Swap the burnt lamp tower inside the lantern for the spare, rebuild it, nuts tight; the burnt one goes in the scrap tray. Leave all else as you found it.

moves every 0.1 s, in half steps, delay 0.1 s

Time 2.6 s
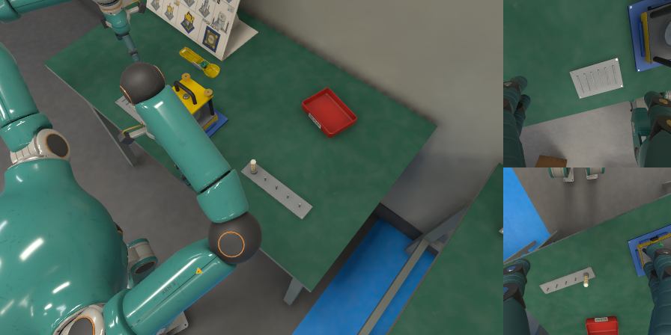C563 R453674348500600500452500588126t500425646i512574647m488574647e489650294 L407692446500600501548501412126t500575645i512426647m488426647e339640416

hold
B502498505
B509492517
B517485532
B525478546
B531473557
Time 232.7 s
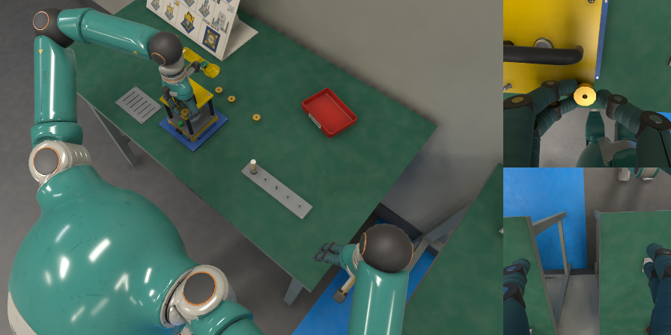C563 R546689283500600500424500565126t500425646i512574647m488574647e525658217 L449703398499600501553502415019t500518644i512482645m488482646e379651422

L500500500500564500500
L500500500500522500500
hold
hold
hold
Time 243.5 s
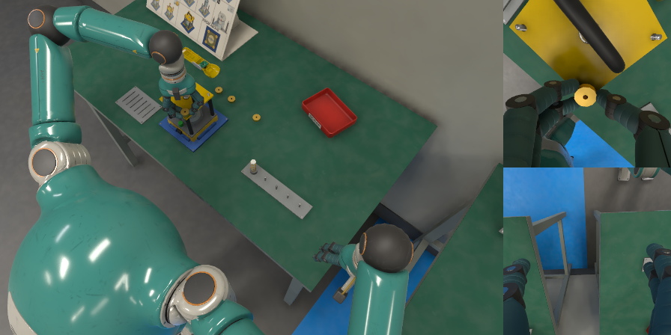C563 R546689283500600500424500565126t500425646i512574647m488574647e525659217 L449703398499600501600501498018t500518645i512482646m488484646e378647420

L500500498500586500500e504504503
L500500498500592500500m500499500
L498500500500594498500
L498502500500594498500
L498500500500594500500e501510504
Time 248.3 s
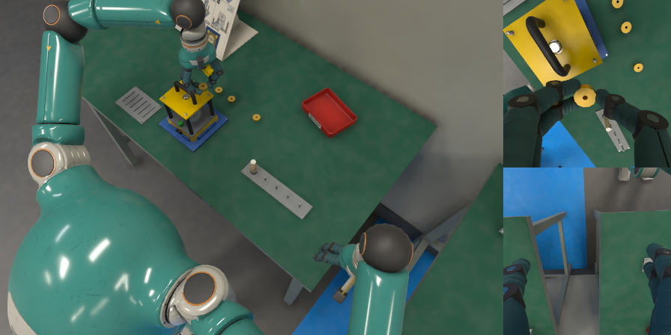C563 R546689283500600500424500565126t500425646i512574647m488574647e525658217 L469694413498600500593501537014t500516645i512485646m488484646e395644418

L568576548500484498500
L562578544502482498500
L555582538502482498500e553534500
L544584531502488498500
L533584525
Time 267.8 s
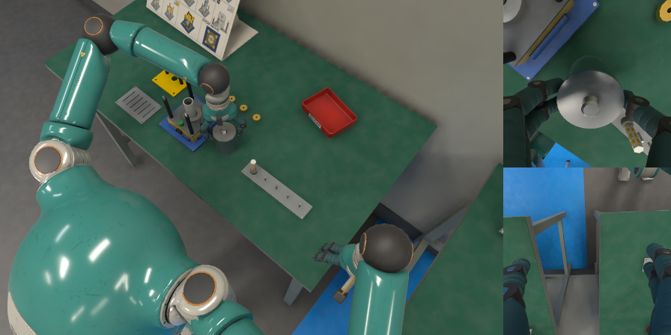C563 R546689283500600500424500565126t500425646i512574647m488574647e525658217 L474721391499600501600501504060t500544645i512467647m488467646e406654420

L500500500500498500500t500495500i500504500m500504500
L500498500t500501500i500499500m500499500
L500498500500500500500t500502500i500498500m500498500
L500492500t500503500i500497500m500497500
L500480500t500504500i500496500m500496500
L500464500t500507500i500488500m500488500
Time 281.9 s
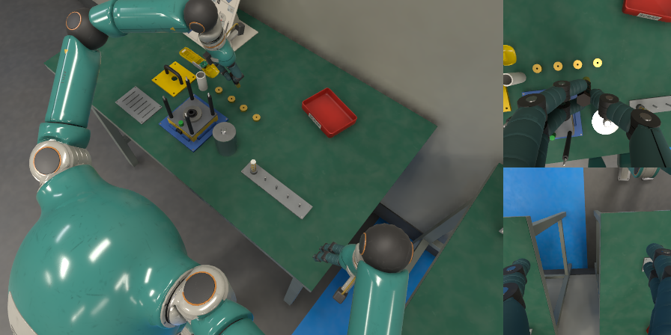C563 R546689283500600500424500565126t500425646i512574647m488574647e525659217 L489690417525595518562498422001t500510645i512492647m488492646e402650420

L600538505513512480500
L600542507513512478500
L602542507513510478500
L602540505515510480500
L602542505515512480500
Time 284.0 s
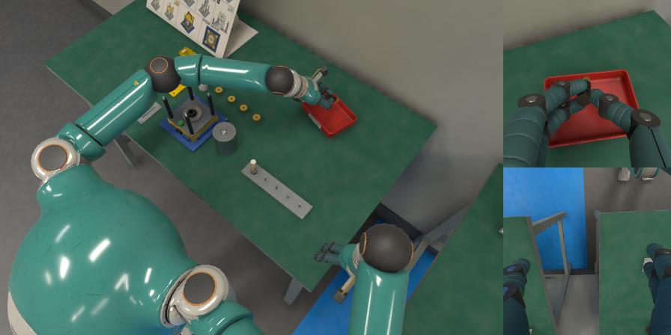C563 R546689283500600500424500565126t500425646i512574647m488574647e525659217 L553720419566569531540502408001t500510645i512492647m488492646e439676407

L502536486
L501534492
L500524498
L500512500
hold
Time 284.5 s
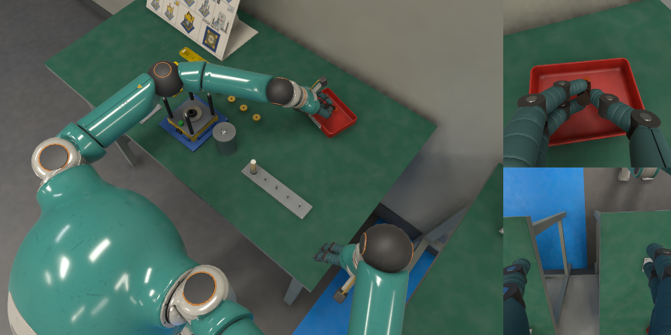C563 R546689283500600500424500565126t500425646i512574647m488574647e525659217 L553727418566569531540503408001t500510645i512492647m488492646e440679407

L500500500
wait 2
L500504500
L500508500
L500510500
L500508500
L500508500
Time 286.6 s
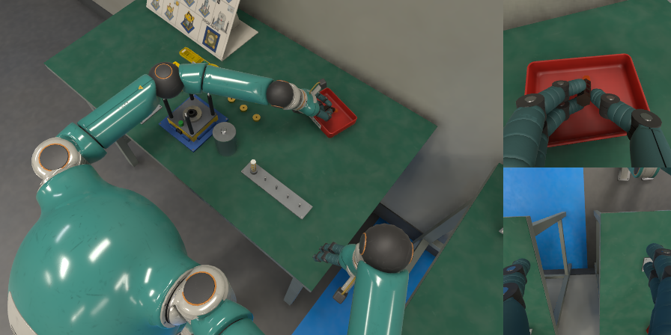C563 R546689283500600500424500565126t500425646i512574647m488574647e525659217 L553729418566568530540502408005t500512645i512490647m488490647e440680407

Lt500509500i500489500m500490500
Li500489500m500489500
Li500493500m500493500
Li500498500
hold
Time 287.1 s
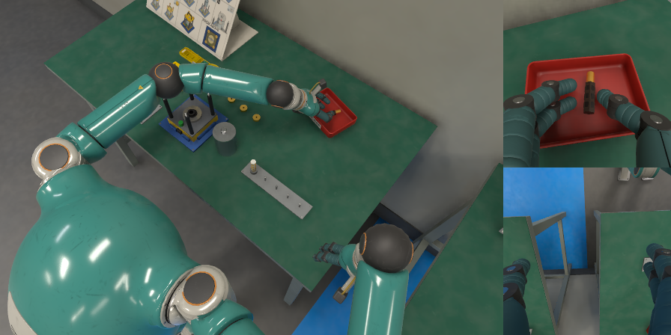C563 R546689283500600500424500565126t500425646i512574647m488574647e525659217 L553729418566569530540502408024t500521645i512479647m488479647e440680407

Lm500501500
hold
hold
L500488500
L500474500
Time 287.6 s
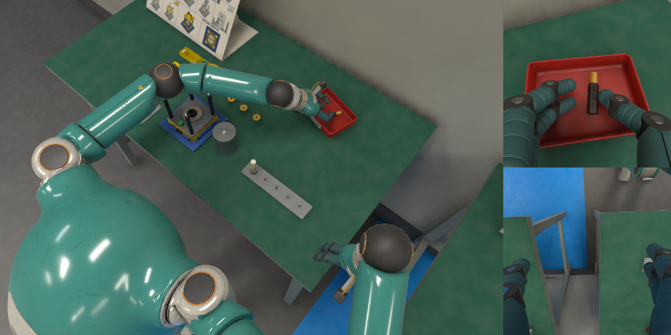C563 R546689283500600500424500565126t500425646i512574647m488574647e525659217 L553728418566569530540502408024t500521645i512480647m488480647e440680407

L500456500
L498446498
L491450493498498502500
L482464485495496505500
L462480468490492513500
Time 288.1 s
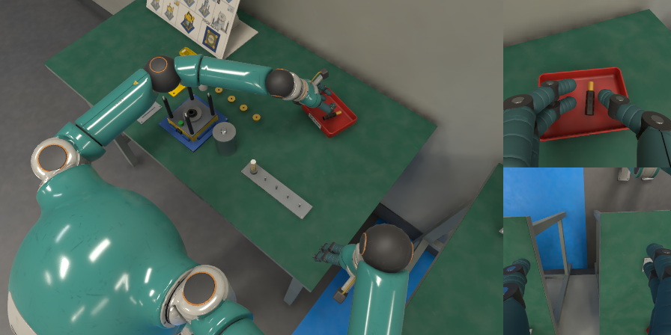C563 R546689283500600500424500565126t500425646i512574647m488574647e525659217 L551717416565570530541502409024t500521645i512480647m488480647e438673407

L443492449485488520500
L430498439484486526500
L423498432481484530500
L419498429480484529500
L419498431480484529500
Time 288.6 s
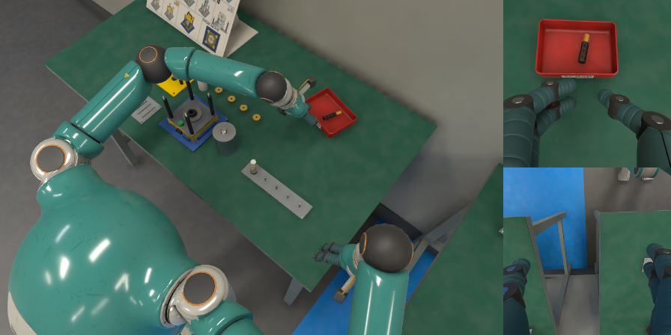C563 R546689283500600500424500565126t500425646i512574647m488574647e525659217 L532715399544586525553498415024t500521645i512480647m488480647e435666408

L419500431479484531500
L419500429479482531500e497480495
L419500429480482529500e494480497
L419500433480484529500
L419498433480484529500
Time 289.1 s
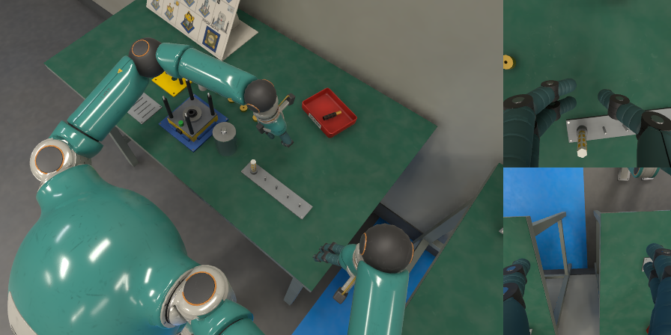C563 R546689283500600500424500565126t500425646i512574647m488574647e525659217 L507715379514598511568499426024t500521645i512480647m488480647e433661408

L426500437480484527500
L443500449485488522500
L462502468489492517500
L482500483
L495500495497498504500
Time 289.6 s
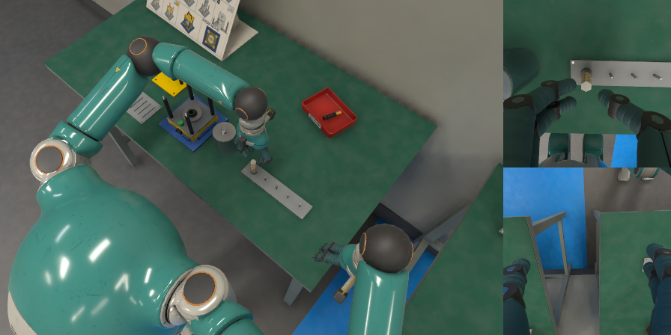C563 R546689283500600500424500565126t500425646i512574647m488574647e525659217 L496715369500600502574502432024t500521645i512480647m488480647e433661408

hold
hold
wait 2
L500502498
hold
hold
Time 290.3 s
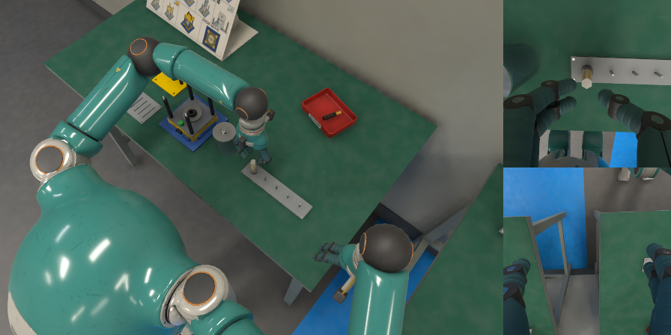C563 R546689283500600500424500565126t500425646i512574647m488574647e525659217 L496715369499600501574502433024t500521645i512480647m488480647e433661408

hold
L502510502t500496500i500505500m500505500
L504520503
L506530501t500496500i500505500m500505500
L504536501t500496500i500506500m500505500
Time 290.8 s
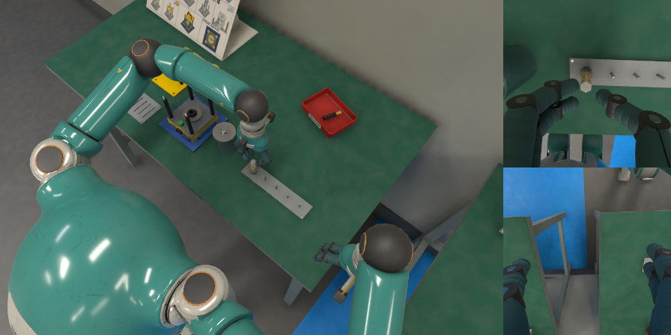C563 R546689283500600500424500565126t500425646i512574647m488574647e525659217 L496720369499600501574502433015t500517645i512485647m488485647e434663408

L502534502t500496500i500506500m500505500
L500526502t500496500i500506500m500505500
L500514500t500496501i500506500m500506500
Lt500496501i500506500m500506500
Lt500501500i500501500m500506500
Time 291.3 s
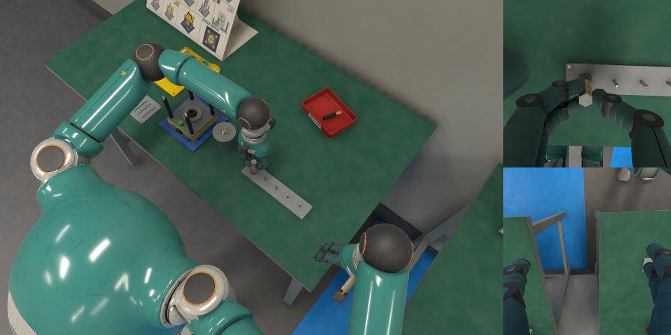C563 R546689283500600500424500565126t500425646i512574647m488574647e525659217 L496725369499600501574502433004t500513647i512491648m488491648e434666409

Lt500496498i500503498m500503498
Lt500490495i500507496m500506496
Lt500484493i500510495m500508495
Lt500488495i500507497m500507497
Li500508497
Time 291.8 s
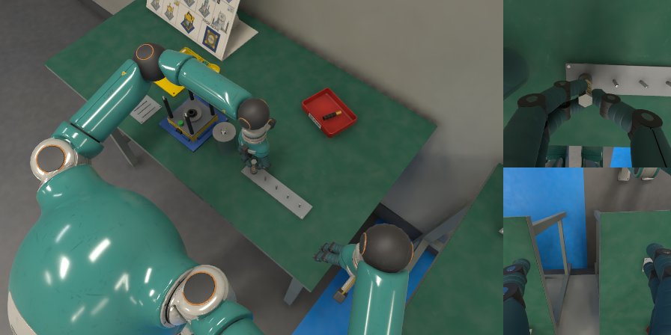C563 R546689283500600500424500565126t500425646i512574647m488574647e525659217 L496725369499600501574502433002t500511645i512492646m488492646e434666409

Lm500508497
hold
L500498500t500489495i500509496m500509496
L500492500
L500484500t500488495
L500470500i500510496
L500456500t500488494m500509496
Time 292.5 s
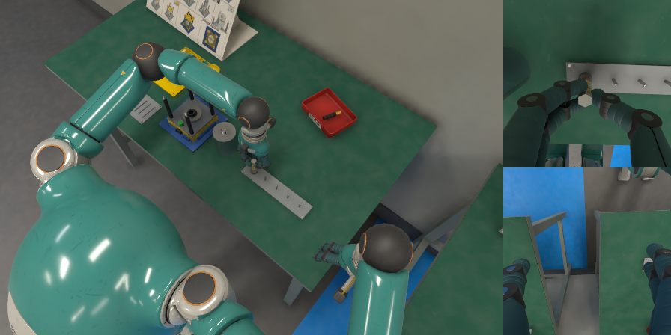C563 R546689283500600500424500565126t500425646i512574647m488574647e525659217 L496722369499600501574502433001t500511645i512492646m488492646e434664409

L497436504m500510496
L491420507t500487494
L481418517e476454500
L472424528i500511495
L455438542m500511495
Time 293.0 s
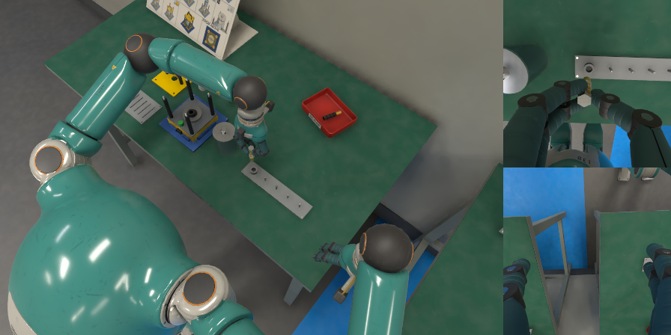C563 R546689283500600500424500565126t500425646i512574647m488574647e525659217 L493701373499600501574502433001t500511645i512492646m488492646e429654409

L443460554t500487494
L434482565
L427502568
L425512570e411510541
L427516572
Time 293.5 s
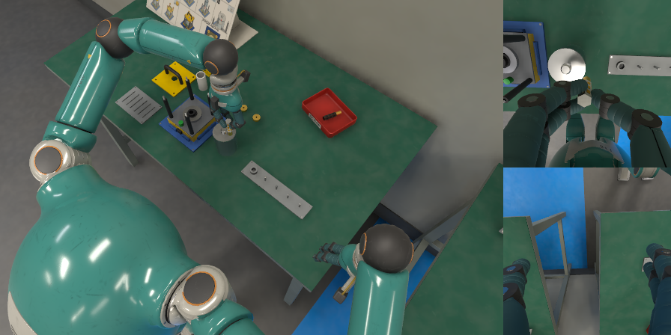C563 R546689283500600500424500565126t500425646i512574647m488574647e525659217 L476697388499600501574501433001t500511645i512493646m488492646e408654419

L427520572
L427520570500502500500
L427518570
L429518568
L443520554e431506502
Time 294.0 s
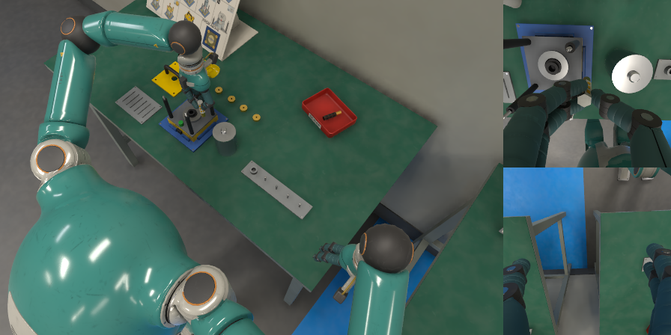C563 R546689283500600500424500565126t500425646i512574647m488574647e525659217 L454702409499600501573501432001t500511645i512493646m488492646e383660425

L460522539e449508501
L479524519e474508500
L493526509e488510502
L497516504502498500500
hold
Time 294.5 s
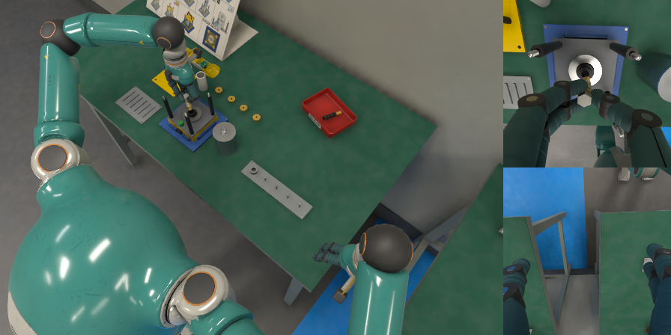C563 R546689283500600500424500565126t500425646i512574647m488574647e525658217 L448708414499600501574502432001t500511645i512493646m488492646e375662425

L500500500500500500500
hold
hold
L500508498504500501500
L500514498506500501500
L500516500506500501500
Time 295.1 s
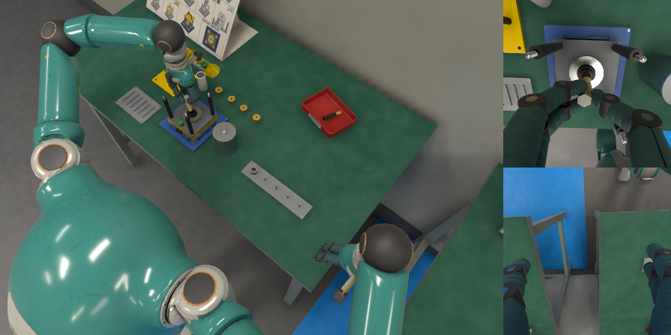C563 R546689283500600500424500565126t500425646i512574647m488574647e525658217 L448710414498600504574504433001t500511645i512493646m488492646e376662426

L500514500
L500508500
hold
L500500500
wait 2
L500504500
L500508500
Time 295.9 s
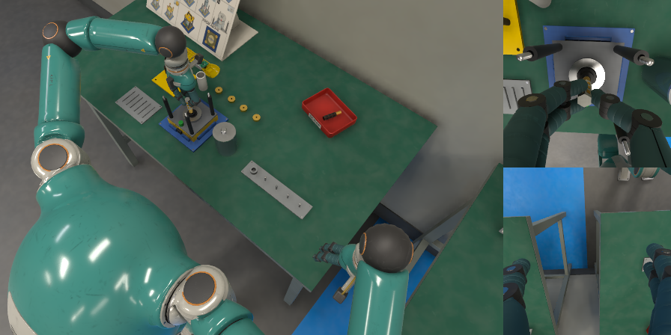C563 R546689283500600500424500565126t500425646i512574647m488574647e525658217 L448712414498600505574505432001t500511645i512493646m488492646e376663426

L500508500
L500508500
L500508500
L500508500
L500508500
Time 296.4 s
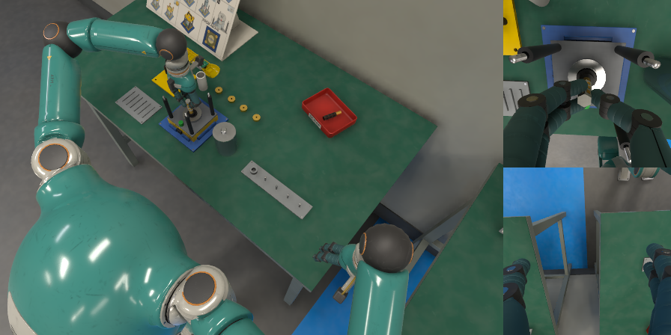C563 R546689283500600500424500565126t500425646i512574647m488574647e525658217 L448714414498600505574505432001t500511645i512493646m488492646e376664426

L500510500
L500510502
L500508502
L500508500
L500508500
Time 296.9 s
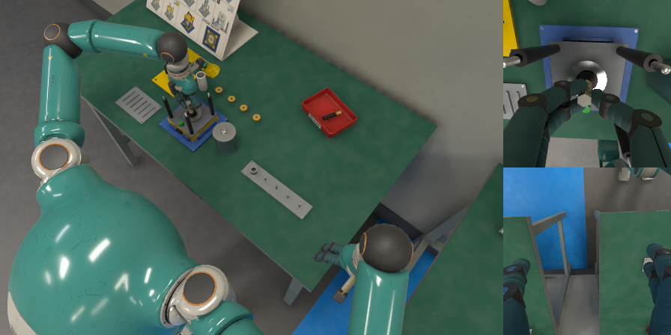C563 R546689283500600500424500565126t500425646i512574647m488574647e525658217 L448717414498600505574505432001t500511645i512493646m488492646e376665426

L500508500
L500500500
hold
hold
hold
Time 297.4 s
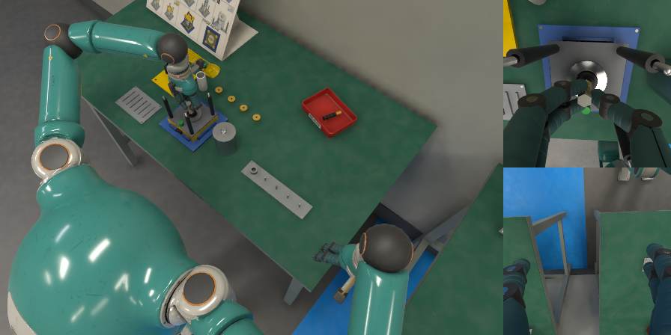C563 R546689283500600500424500565126t500425646i512574647m488574647e525658217 L448717414498600505574505432002t500511645i512492646m488492646e376665426

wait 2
Lt500491496i500507497m500507497
Lt500498499i500502499m500502499
Lt500501500i500499500m500499500
Lt500502500i500498500m500498500
Lt500503500i500497500m500497500
Lt500505500i500493500m500493500
Lt500510500i500487500m500487500
Lt500507500i500488500m500488500
Li500493500m500493500
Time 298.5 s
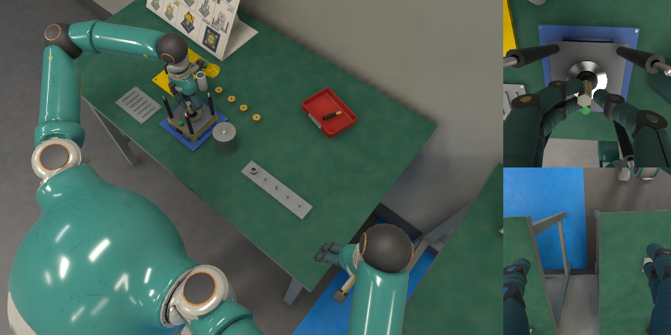C563 R546689283500600500424500565126t500425646i512574647m488574647e525658217 L448717414498600505574505432019t500519645i512483646m488483646e376665426

Li500498500m500498500
hold
hold
L500492500t500507500i500494500m500494500
L500484500t500509500i500492500m500492500
L500470500m500493500
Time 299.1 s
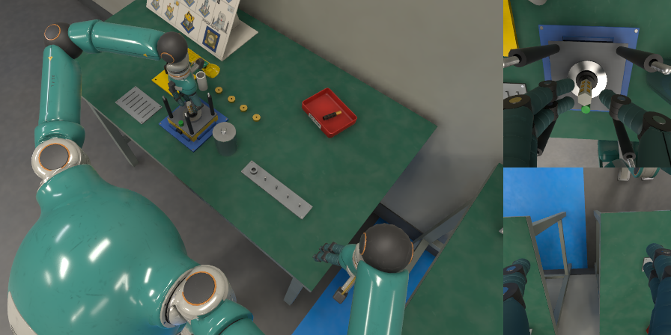C563 R546689283500600500424500565126t500425646i512574647m488574647e525658217 L448715414498600505574505432034t500526645i512475646m488475646e376664426

L500456500i500496500
L503440508
L503432523
L505444545
L510466568498500500500
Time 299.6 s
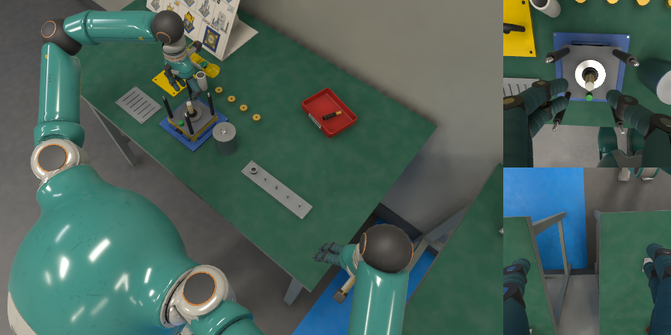C563 R546689283500600500424500565126t500425646i512574647m488574647e525658217 L449700420498600505574504433042t500530645i512471646m488471646e377660425

L513488589496500499500
L513506601e516506502
L514528599498500500500e519514505
L513544587498500498500e517522507
L509566562e509526507
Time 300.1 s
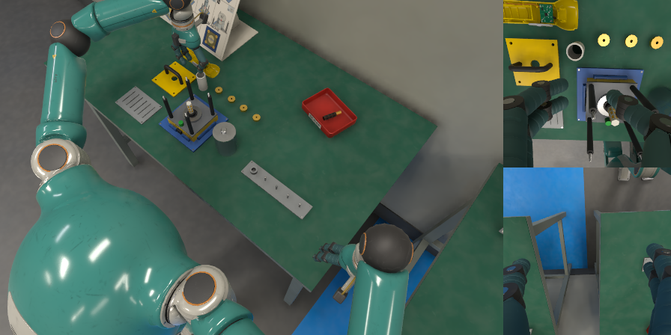C563 R546689283500600500424500565126t500425646i512574647m488574647e525658217 L452706446499600501574501433042t500530645i512471646m488471646e382664426

L506578541
L503568521
L503548508
L502524500
hold
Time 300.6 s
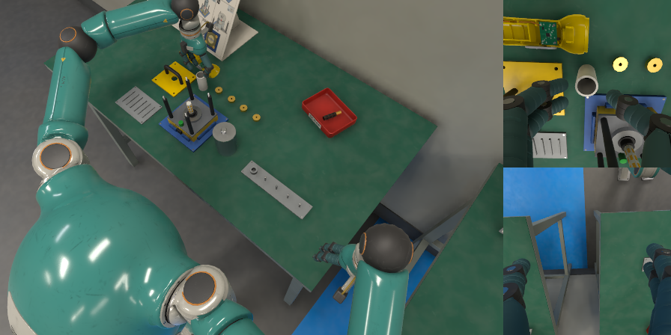C563 R546689283500600500424500565126t500425646i512574647m488574647e525658216 L453719450499600501574502432042t500530645i512471646m488471646e382669428

L498500500
hold
L500500500
hold
L502508500t500496500i500505500m500505500
L502522500
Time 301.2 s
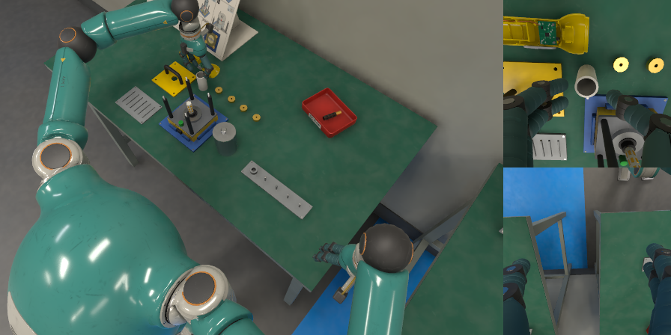C563 R546689283500600500424500565126t500425646i512574647m488574647e525658216 L453719450499600501574502432041t500530645i512472646m488472646e382670428

L502532500t500496500
L502536500t500496500i500505500m500504500
L502528500t500496500i500505500m500504500
L500512500t500496500i500505500m500504500
Lt500496500i500505500m500504500
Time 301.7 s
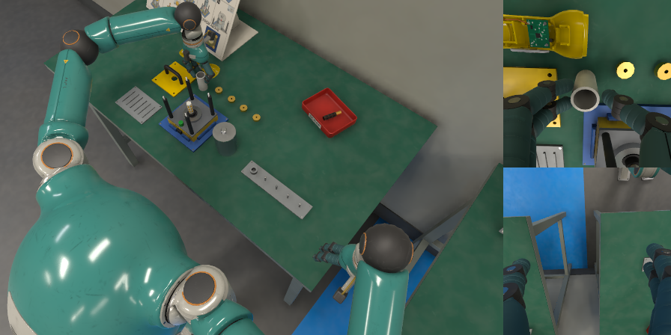C563 R546689283500600500424500565126t500425646i512574647m488574647e525658216 L453727450499600501574502432027t500523645i512479646m488478646e382673428

Lt500496500i500505500m500504500
Lt500501500i500505500m500505500
Lt500496499i500503499m500503499
Lt500490496i500507497m500507497
Lt500483494i500509496m500509496
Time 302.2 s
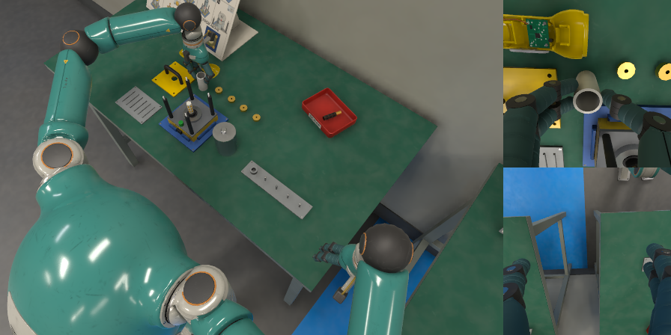C563 R546689283500600500424500565126t500425646i512574647m488574647e525658216 L453726450499600501574502432023t500522645i512482647m488481646e382673428

hold
L500492500i500510496m500510497
L500476500i500511496m500511497
L500452500
L500428500
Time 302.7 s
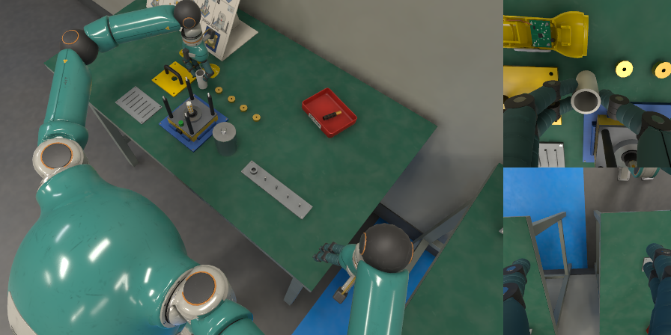C563 R546689283500600500424500565126t500425646i512574647m488574647e525658216 L453721450499600501574502432022t500520645i512482646m488481646e382671428

L500414498
L501410496
L498412490e510458489
L496412475e508458489
L492418456e496452485
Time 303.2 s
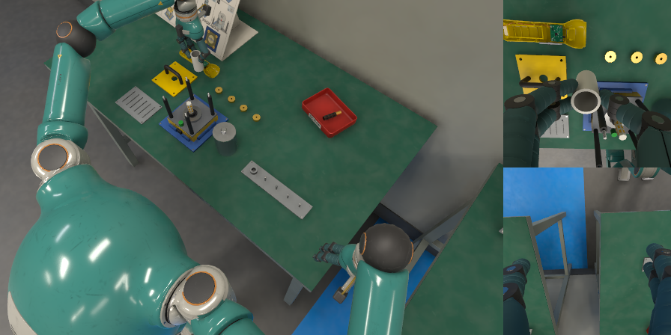C563 R546689283500600500424500565126t500425646i512574647m488574647e525658217 L452695446499600501574502433022t500520645i512482646m488481646e384661426

L491428436e487446482
L488444419e478454483
L486462405e478468487
L485486407e479484493
L486508417e482496497
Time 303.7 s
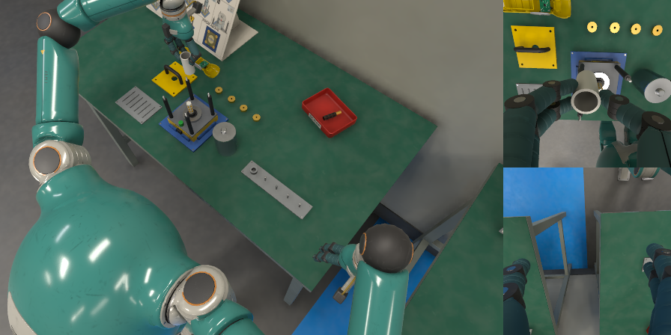C563 R546689283500600500424500565126t500425646i512574647m488574647e525658217 L450684426499600502574502433021t500520645i512482646m488481646e379650422

L489534436498500502500e484506502
L495560455e485516506
L498568473e487518506
L498556490e491520507
L498532498e493514505
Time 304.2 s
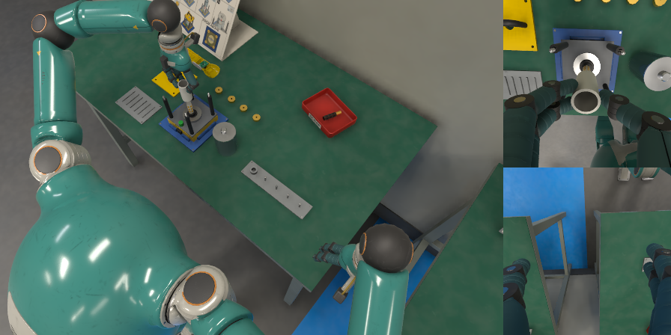C563 R546690283500600500424500565126t500425646i512574647m488574647e525659217 L448698415499600502574502433021t500520645i512482646m488481646e376654423

L500512500
hold
hold
L500512500
L500524500
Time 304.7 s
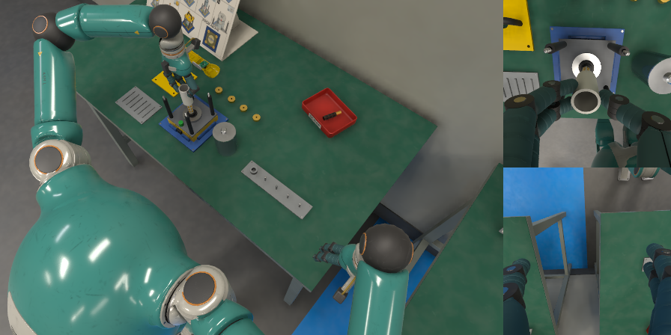C563 R546689283500600500424500565126t500425646i512574647m488574647e525658217 L448700415499600502574502433021t500520645i512482646m488481646e375655423

L502540502498500500500
L502552502498500502500
L500546502
L500530500
L500514500
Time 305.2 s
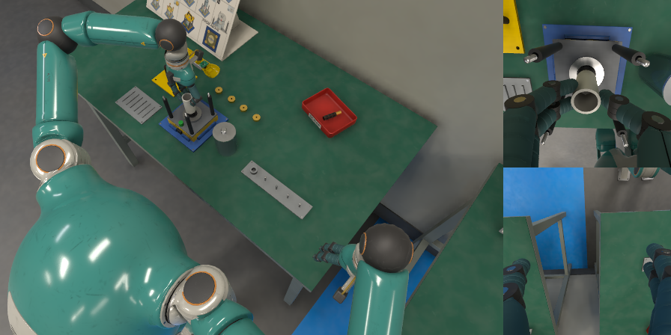C563 R546689283500600500424500565126t500425646i512574647m488574647e525658217 L448711415498600500574502432021t500520645i512482646m488481646e375659425

L500504500
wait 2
L500502500
L500504500
L500508500
L500508500
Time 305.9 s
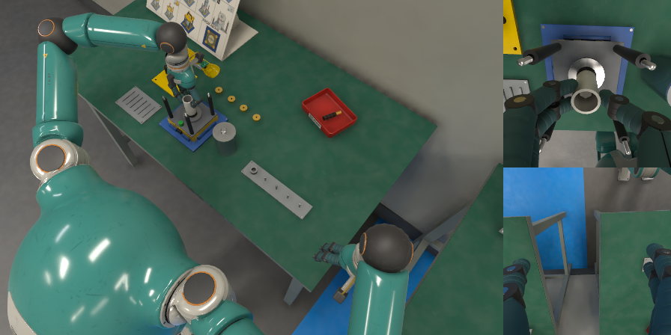C563 R546689283500600500424500565126t500425646i512574647m488574647e525658217 L448712415498600500574502432021t500520645i512482646m488481646e375660425

L500508500
L500508500
L500508500
L500508500
L500506500
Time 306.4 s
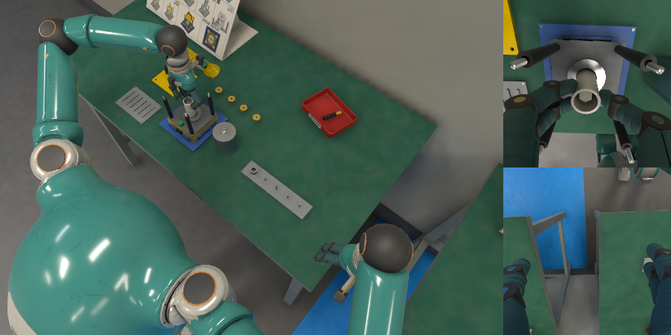C563 R546689283500600500424500565126t500425646i512574647m488574647e525658217 L448714415498600500574502432021t500520645i512482646m488481646e375660425

L500506500
L500508500
L500500500
hold
hold
L500500500
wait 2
Lt500492498i500507498m500507498
Lt500499500i500501500m500501500
Lt500501500i500499500m500499500
L500498500t500502500i500497500m500497500
L500492500t500503500i500497500m500496500
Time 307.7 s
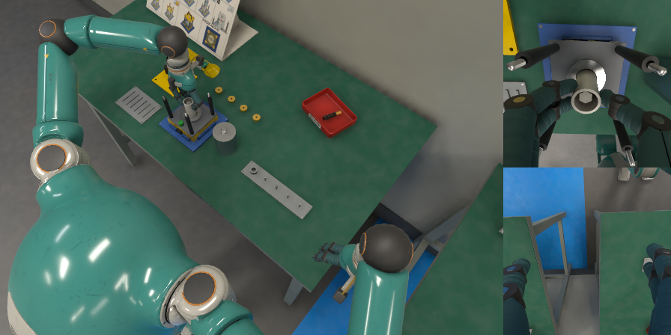C563 R546689283500600500424500565126t500425646i512574647m488574647e525658217 L448715415498600500574502432025t500522645i512481647m488480647e375661425

L500484500t500506500i500492500m500493500
L500472500t500515500i500484500m500485500
L500460498t500522500i500477500m500479500
L507450493t500523500i500477500m500477500
L514446488500498500500
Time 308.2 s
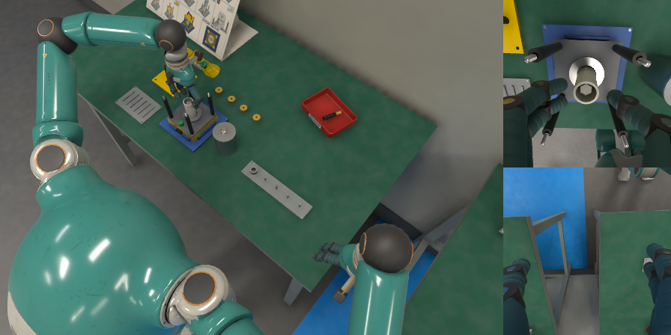C563 R546689283500600500424500565126t500425646i512574647m488574647e525658217 L448707415498600500574502432060t500539645i512463647m488462647e376658424

L519460483500488500500t500508500i500491500
L521478479500474500500
L528490474500466500500
L535494467500464500500e539482494
L540496463500464500500
